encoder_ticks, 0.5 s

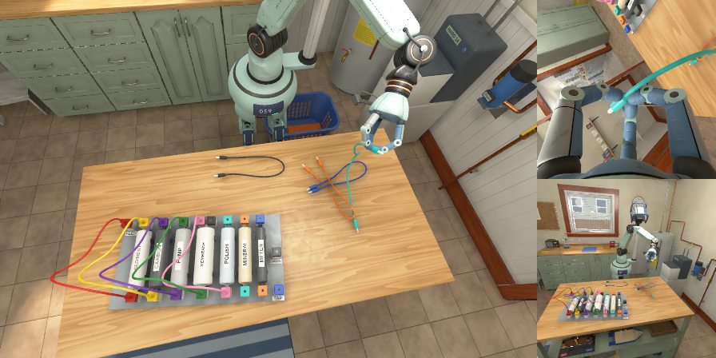R joints -34 18 91 -63 60 -35, 584 164 378, 67 -44 -60, 6 83 -55, 7, tips 0 -14 132, 7 6 131, -4 10 131. Torso joints 304. Base. Camera 884 -197 937, -42 12 -90, 19 98 4
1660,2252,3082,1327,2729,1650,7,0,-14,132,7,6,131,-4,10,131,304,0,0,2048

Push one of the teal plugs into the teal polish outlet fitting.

1629,2116,3153,1187,2681,1478,0,0,0,123,-7,-4,119,7,-4,119,304,0,0,2048
